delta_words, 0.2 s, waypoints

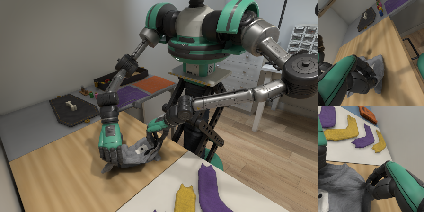R -168 493 482, 0 100 -3, 16 -3 -99, 0, tips 16 43 123, 21 57 126, 4 55 125, -12 50 122, -27 52 109. L -23 492 575, -4 100 2, 89 4 -46, 0, tips 16 -43 123, 22 -56 125, 5 -54 125, -12 -51 121, -28 -53 109. Base. Camera 1330, -2 50 87, 100 5 0

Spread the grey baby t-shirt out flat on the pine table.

R left 10 up 24 away 4 tipnear 1 ccw 1 tipright 1t501515494i499488496m501496498r500500500l500501500 L left 14 up 26 away 16 tipnear 1 tipright 2t501485494i499509496m500503499r500499500l500499500 B500500500
